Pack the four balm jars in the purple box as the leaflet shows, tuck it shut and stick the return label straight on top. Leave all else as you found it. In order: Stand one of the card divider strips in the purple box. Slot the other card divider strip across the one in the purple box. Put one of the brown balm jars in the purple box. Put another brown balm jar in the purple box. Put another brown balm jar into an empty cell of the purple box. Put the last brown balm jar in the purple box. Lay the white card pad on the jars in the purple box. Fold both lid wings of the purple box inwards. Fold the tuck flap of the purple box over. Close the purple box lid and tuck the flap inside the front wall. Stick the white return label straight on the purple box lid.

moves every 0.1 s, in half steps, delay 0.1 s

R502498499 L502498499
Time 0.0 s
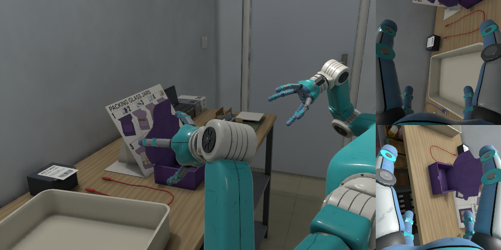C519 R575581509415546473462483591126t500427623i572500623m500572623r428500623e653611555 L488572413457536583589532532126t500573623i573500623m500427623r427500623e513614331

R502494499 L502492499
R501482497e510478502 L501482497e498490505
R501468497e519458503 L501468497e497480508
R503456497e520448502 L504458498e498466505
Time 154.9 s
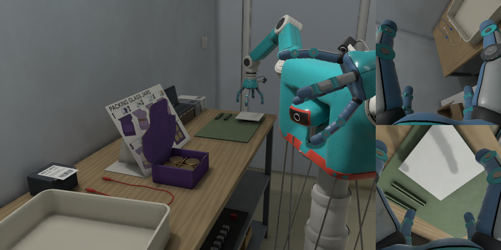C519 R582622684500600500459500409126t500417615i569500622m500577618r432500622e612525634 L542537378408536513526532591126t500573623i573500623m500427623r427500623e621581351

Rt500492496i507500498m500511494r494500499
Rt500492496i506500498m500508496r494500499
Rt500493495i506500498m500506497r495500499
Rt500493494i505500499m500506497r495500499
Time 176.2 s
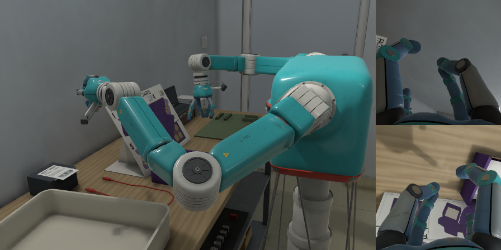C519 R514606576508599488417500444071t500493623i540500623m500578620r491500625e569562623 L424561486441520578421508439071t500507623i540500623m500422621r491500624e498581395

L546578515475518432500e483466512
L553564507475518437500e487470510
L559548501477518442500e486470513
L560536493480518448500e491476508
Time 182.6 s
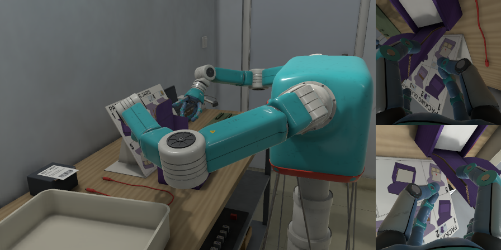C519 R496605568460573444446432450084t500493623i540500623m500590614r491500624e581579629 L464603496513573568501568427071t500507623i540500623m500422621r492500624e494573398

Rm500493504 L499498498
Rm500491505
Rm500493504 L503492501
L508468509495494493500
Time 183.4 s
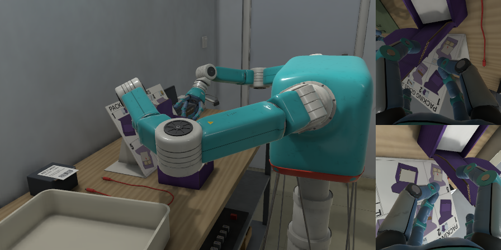C519 R496605568460573444446432450072t500493623i540500623m500579621r491500624e581579629 L466590501514578561516559421071t500507623i540500623m500422621r492500624e489563408

L504428579479480483500e469442600
L498440590480482485500
L497448593483484486500
L497462578486486488500
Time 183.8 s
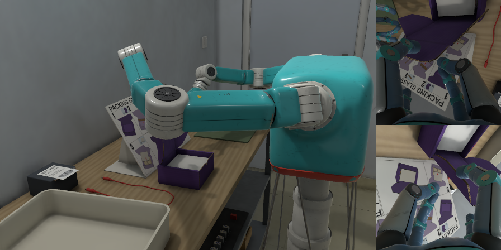C519 R496605568460573444446432450072t500493623i540500623m500579621r491500624e581579629 L467575519518584551535543417071t500507623i540500623m500422621r492500624e484551432

L498472555491490493500
L499482529494494496500
hold
hold
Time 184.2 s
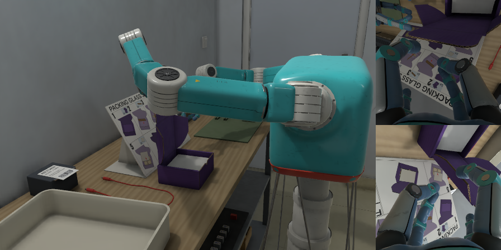C519 R496605568460573444446432450072t500493623i540500623m500579621r491500624e581579629 L466570530519587546543535416071t500507623i540500623m500422621r492500624e484548443

hold
hold
L505518511
L508538518
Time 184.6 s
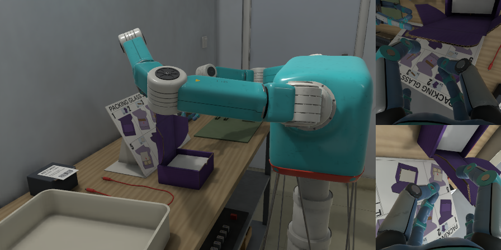C519 R496605568460573444446432450072t500493623i540500623m500579621r491500624e581579629 L466570530519587546542535417071t500507623i540500623m500422621r492500624e484549443

L513540520501500502500
L517530514
L524516505
L530506494
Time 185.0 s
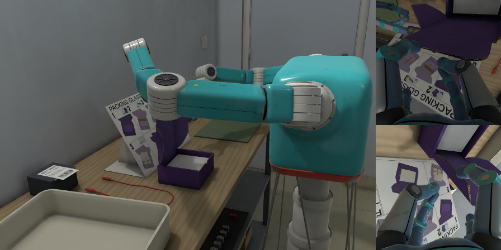C519 R496605568460573444446432450072t500493623i540500623m500579621r491500624e581579629 L469579534518587546542536417071t500507623i540500623m500422621r492500624e484553444

L530498489e500498474
L529498487
L532498488t500499500
R502498499 L532498488
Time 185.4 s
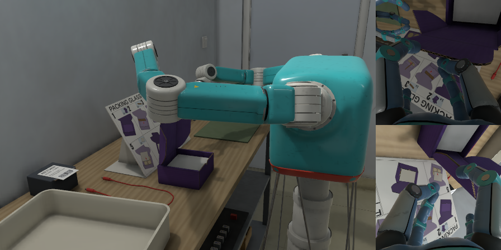C519 R496605568460573444446432450072t500493623i540500623m500579621r491500624e581579629 L475580531518587546542536417071t500507623i540500623m500422621r492500624e483552439

L529498487t500499499
L531500486t500499499r502500499
L537504484t500499499
L540508483
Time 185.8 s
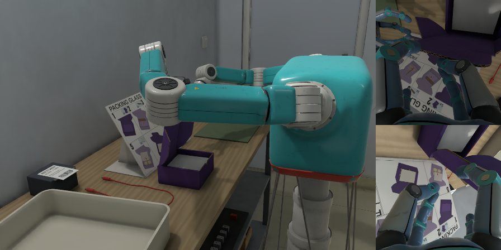C519 R496605568460573444446432450072t500493623i540500623m500579621r491500624e581580629 L482580529518587546542536417071t500506623i540500623m500422621r492500624e483553435

L545510483t500501500
L547514482t500501501
L544518481502500499500t500502502
L542524482503500501500t500502502
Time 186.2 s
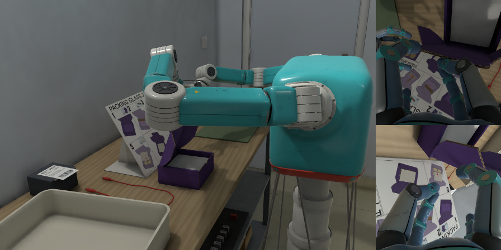C519 R496605568460573444446432450072t500493623i540500623m500579621r491500624e581580629 L491583525518587547542536417071t500507623i540500623m500422621r492500624e484555430

L539530485503500507500e502504475
Re500500500 L534536488505500515500t500504502e503506477
L526542491508500523500t500505502e503514481
L523548492511500526500t500506502e503522481
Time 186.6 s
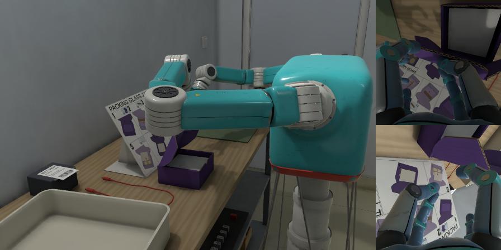C519 R496606568460573444446432450072t500493623i540500623m500579621r491500624e581579629 L498591522510586550539542418070t500506623i540500623m500422621r491500624e484557425

L520548491511500526500e503524481
L517548493508500525500t500506501e502526490
L498538501512500528500r503500498e502524490
L480528509513500529500t500502500r504500498
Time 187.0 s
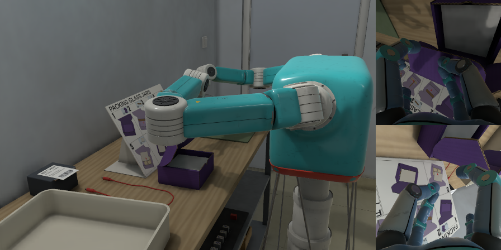C519 R496605568460573444446432450072t500493623i540500623m500579621r491500624e581579629 L501600521494582556530556422074t500509624i540500623m500422621r493500624e485562422

L467514514509500526500t500499501r504500498
L461506517507500521500t500496500
L469500514505500511500t500494500r501500499
L481496506t500496499r499500500
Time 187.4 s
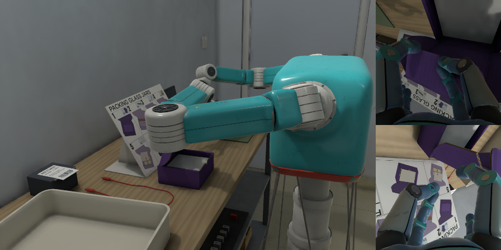C519 R496605568460573444446432450072t500493623i540500623m500579621r491500624e581579629 L493603524480576562519565426072t500508624i540500623m500422621r494500623e485565422

L492488501496500491500t500498499
L499476498491500480500t500499499
L500460496487500471500t500499499
L497450488486500467500
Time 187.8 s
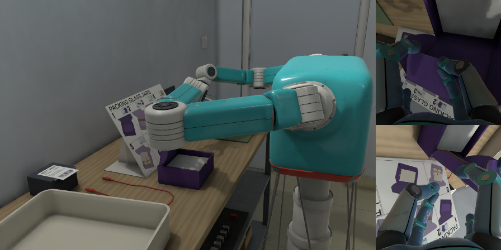C519 R496605568460573444446432450072t500493623i540500623m500579621r491500624e581579629 L492600524488580559525560424072t500507624i540500623m500422621r493500623e484560423

L487442480488498468500t500499499r501500500
L479444466494498470500
L471464438507494475500
L465490415517490479500
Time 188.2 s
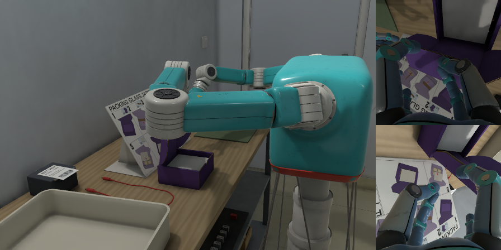C519 R496605568460573444446432450072t500493623i540500623m500579621r491500624e581579629 L489589518507584554539548421072t500508624i540500623m500422621r493500623e486556415

L458510409520488480500
L452526418520486480500
L443548444518488481500
L440564467515490485500e519542472
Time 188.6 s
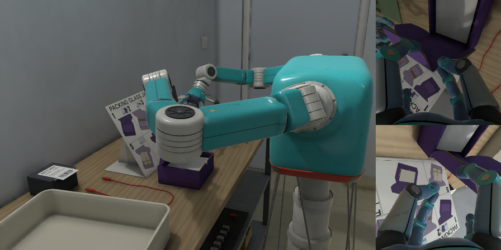C519 R496605568460573444446432450072t500493623i540500623m500579621r491500624e581579629 L479593500513573567554551433072t500508624i540500623m500422621r493500623e494563396

L450560480510492489500
L463544485508496492500
L482522493
hold
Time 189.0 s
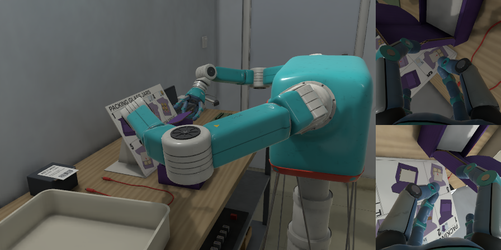C519 R496605568460573444446432450072t500493623i540500623m500579621r491500624e581579629 L469604496516567573561552440072t500508624i540500623m500422621r493500623e496570395

L502498499500498500500
hold
hold
R505498496489512490500 L511498510499504503500
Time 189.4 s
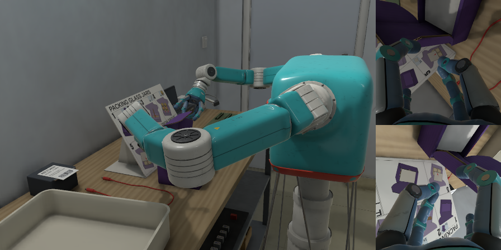C519 R496605568460573444446432450072t500493623i540500623m500579621r491500624e581579629 L468605496515567573561552440072t500508624i540500623m500422621r493500623e496570394

R507500491478526479500 L522498521500508504500
R508502488470534471500 L523498527
R509502485468538466500 L520500526
R507502482470536467500 L523500523
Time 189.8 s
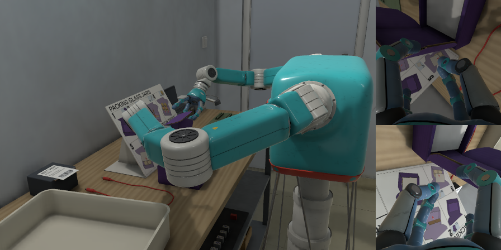C519 R497606566460570440427437475072t500493623i540500623m500579621r491500624e582582629 L472605501517567572558553438072t500508624i540500623m500422621r493500623e494571397

R504502479476528475500 L526500519
R498502470486516488500 L529500518
R493502464 L531500515
R498502460499500498500 L529500518
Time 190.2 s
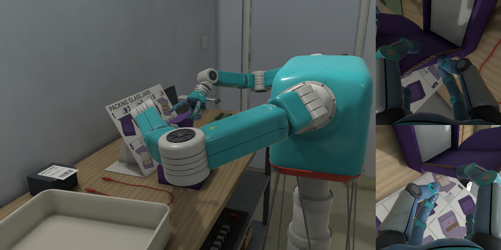C519 R497607560460567437416446497072t500493623i540500623m500579621r491500624e581584627 L478606505516567572558553438072t500508624i540500623m500422621r493500623e493571399

R508504457i498500500 L527500521
R510502458 L525500522502502504500
R510500458501500502500i499500500 L527504517501504508500t500498499
R507500456502498504500 L528510505503510516500t500497498
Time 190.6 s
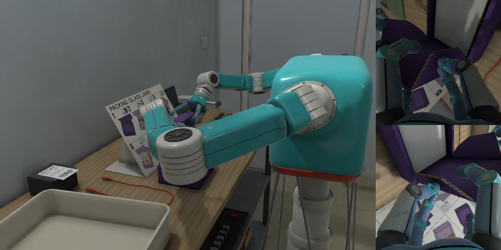C519 R498608552460567437415447497072t500493623i540500623m500579621r491500624e578585625 L483607510516567572556554438072t500508624i540500623m500422621r493500623e492572401

R504502459502496506500 L530518494505514522500t500497499e507500486
R515514469510490513500 L530524489507514525500t500498499r502500499
R530524478517484523500 L528524488506516528500t500499500r503500499
R535532485519480529500r505500498 L526526489504518529500r504500499
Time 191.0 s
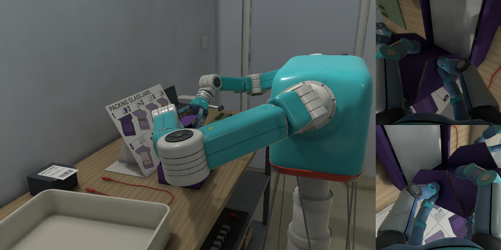C519 R501611544459567439420441490072t500493623i539500623m500579621r491500624e577587624 L489611509511567573540565435072t500508624i540500623m500422621r492500623e494573398

R534536488522478530500r507500497 L524528490504518529500r505500498
R530538489524478531500r509500497 L520530491505520531500r505500498
R526538491524476531500r509500496 L518532492503520532500m500501501r505500497
R522536490523476529500r505500498 L517528493501518528500m500502501r502500499
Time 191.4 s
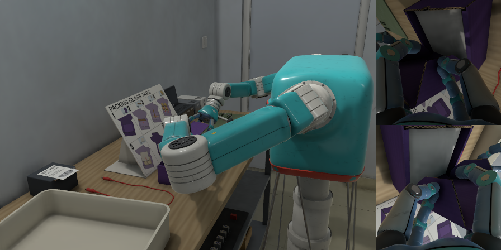C519 R507619542453567442439428467072t500493623i539500623m500579621r493500624e582590625 L493618506507567574514573433073t500508624i540500623m500421620r493500623e496576395

R517530493521480524500r502500499 L514520496501514523500m500503502r501500499
R509518496512490512500r501500499 L508510499501508513500m500504502r500500499
Rm500499500r501500499
R502500499500500500500m500498500r501500499 Lr501500500
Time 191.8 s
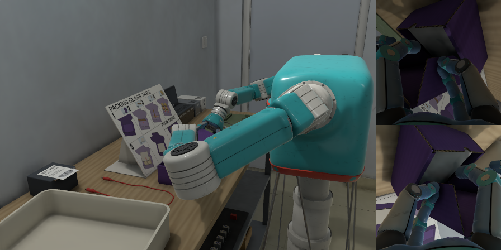C519 R510624541450567445454426452073t500493623i539500623m500579620r492500624e583592625 L495622505504567574499574433072t500508624i540500623m500423621r493500623e497577395

Rm500497500
R501498502502500499500m500497501r502500499 L498496496m500501500r502500500
R500496509505498491500r503500499 L490494476m500499499r502500500
R498494516512496482500m500497502r504500498 L484486457500498500500m500498498
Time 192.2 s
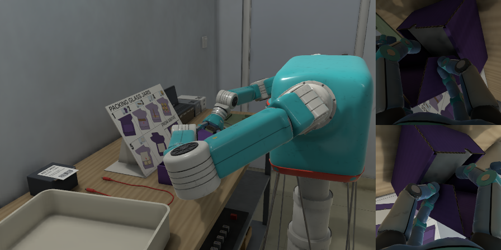C519 R510624541451568445453426451072t500493623i539500623m500578620r492500624e583591625 L494622505504567574499574433071t500508624i540500623m500424621r493500623e498576393

R499494522518496475500m500495504r502500499 L492468451494490487500m500498499r501500500
R499494527520496470500m500493505 L507448456486482473500r500500499
R495494528521494467500r501500499 L521434469480476463500
R491496526521494467500 L531428482476472456500
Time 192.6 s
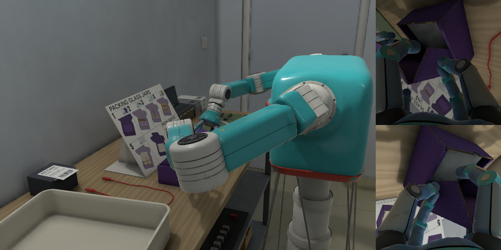C519 R510624547468582453442444441072t500493623i539500623m500578622r492500624e575581624 L494614495506571570515568429073t500508624i540500623m500421620r493500624e501565387

R489498520521494469500m500497501 L537430490478470455500
R488498518520496470500m500506496 L539438500478470455500r501500500e485462520
R491498515518496475500m500507495 L543462529475472458500e463480551
R493498509514496481500m500507495e468476477 L545486559475474463500
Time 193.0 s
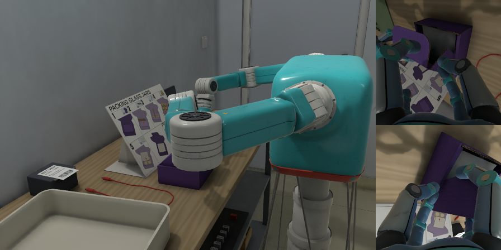C519 R507624552490593465434468432074t500493623i539500623m500580620r491500624e565574619 L502600494517578560552545427073t500508624i540500623m500421620r492500623e496557392

R496498506m500505496 L543500575478476470500
Rm500499499 L539504575484480479500
R502498499502500499500m500494503 L533506562488484483500
R502498499m500494503 L524506546491488489500
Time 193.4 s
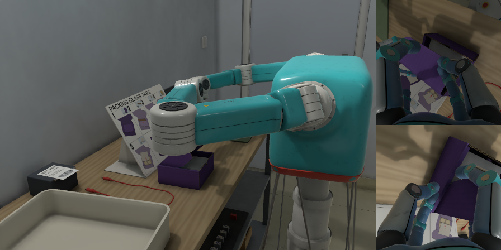C519 R507624553496595469433475430080t500493623i539500623m500586615r491500624e563572617 L511601509524582551570521432073t500508624i540500623m500421620r492500624e487560413

L513502525
L505498507499498498500
R502498499500500500500
hold
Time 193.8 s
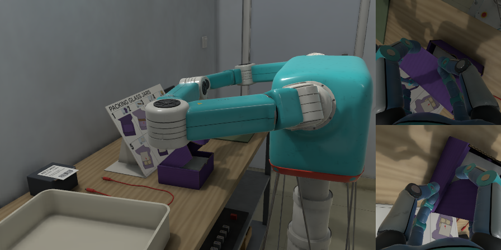C519 R507624553496595470433475430079t500493623i539500623m500585616r491500624e563572617 L513602514526583550574516435073t500508624i540500623m500421620r492500624e486560417

L500498500500498500500
L493502505496488491500
L488508507492476482500
L486514508491472480500
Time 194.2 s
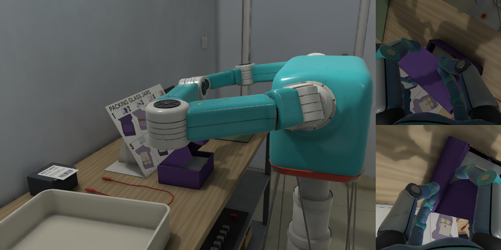C519 R507624553496595470433475430079t500493623i539500623m500585616r491500624e563572617 L512603515526583550579511439073t500508624i540500623m500421620r492500624e485561418

R498500501502500499500 L488518507491474484500
R482508510508498492500 L493522505493480490500
R465516520511498484500 L499528503498486496500
R454526520510498487500 L496532502501488502500
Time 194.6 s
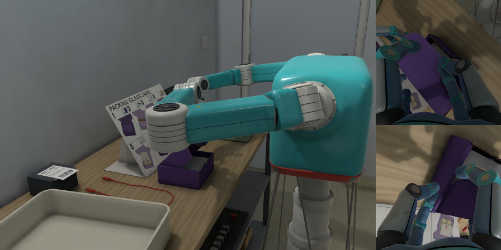C519 R504626555500596473433480429077t500493623i539500623m500583617r491500624e559572613 L510608516526583550589500454073t500508624i540500623m500421620r493500623e485564418

R454532520506498493500 L496530500502488504500
R468528516 L496528502502490506500m500501501
R482522508 L493528503502490506500m500502502
R493518503 L491528504m500504502
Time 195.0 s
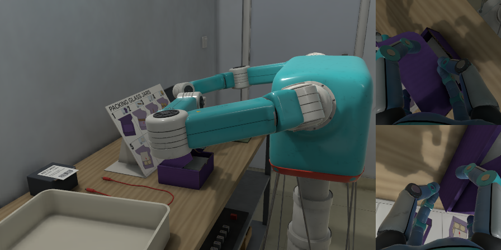C519 R495632559506597476432486428075t500493623i539500623m500581618r491500624e555574607 L508615517519583553592503462074t500508624i540500623m500420620r493500623e486568418

R498514501 L493528503m500507503
R500508500m500498501 L496526502
R502504499 L500528500501500502500m500508503
L504530498500500504500m500509503r502500499
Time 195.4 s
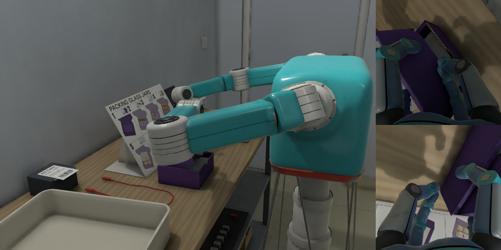C519 R494635560505597476432485428076t500493623i539500623m500582617r491500624e555576606 L507620518517582554593505463074t500508624i540500623m500421620r492500624e486571418

L507528497500500504500m500510504r503500498e502514499
L506518498e501506502
Lr504500497
Lm500508504
